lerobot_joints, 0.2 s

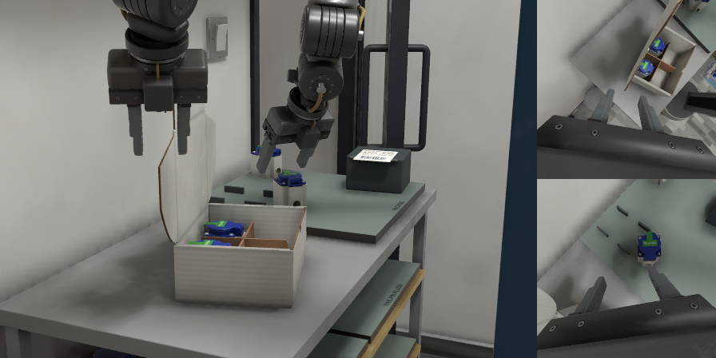R joints 100 1 -134 96 -76 -10 63, 556 -217 129, 29 -49 -83, -86 -51 0, 74. L joints 97 15 -107 38 -69 37 -142, 712 192 246, 7 -43 -90, -99 -15 -1, 42. Torso joints 852. Base. Camera 573 1090 424, 1 -97 -24, -100 -1 0
{"right_j1.pos": 100.5, "right_j2.pos": 1.2, "right_j3.pos": -133.9, "right_j4.pos": 95.7, "right_j5.pos": -76.1, "right_j6.pos": -9.5, "right_j7.pos": 63.1, "right_grip.pos": 67, "left_j1.pos": 96.6, "left_j2.pos": 14.9, "left_j3.pos": -106.7, "left_j4.pos": 37.7, "left_j5.pos": -69.0, "left_j6.pos": 37.2, "left_j7.pos": -141.6, "left_grip.pos": 38, "t1.pos": 852.4, "forward.pos": 0.0, "left.pos": 0.0, "turn_left.pos": 0.0}

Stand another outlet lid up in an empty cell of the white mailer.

{"right_j1.pos": 101.8, "right_j2.pos": 4.7, "right_j3.pos": -135.8, "right_j4.pos": 99.3, "right_j5.pos": -76.9, "right_j6.pos": -7.6, "right_j7.pos": 69.9, "right_grip.pos": 67, "left_j1.pos": 96.9, "left_j2.pos": 14.9, "left_j3.pos": -106.8, "left_j4.pos": 37.8, "left_j5.pos": -69.2, "left_j6.pos": 37.3, "left_j7.pos": -141.6, "left_grip.pos": 38, "t1.pos": 849.4, "forward.pos": 0.0, "left.pos": 0.0, "turn_left.pos": 0.0}
